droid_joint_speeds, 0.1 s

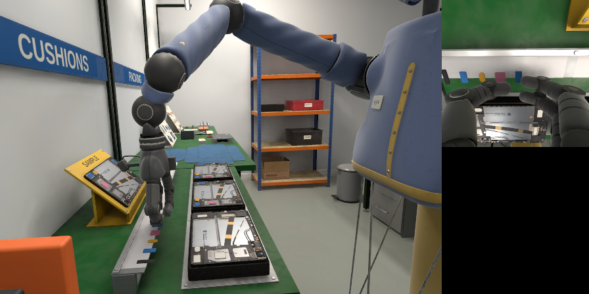R joints 115 1 -128 87 -53 29 -90, 801 110 867, -3 0 -100, -6 -100 0, 16, tips 0 -20 158, 15 18 160, -15 18 160. Torso joints 602. Base. Camera 692 769 1163, -7 -98 -18, -100 7 -3

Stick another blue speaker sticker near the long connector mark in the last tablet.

[-0.04, 0.03, 0.03, -0.05, -0.06, -0.01, -0.24, 0.90, 0.000, 0.000, 0.000, 0.000, 0.000, 0.000, 0.000, 0.000, 0.000, 0.001, 0.000, 0.000, 0.00]
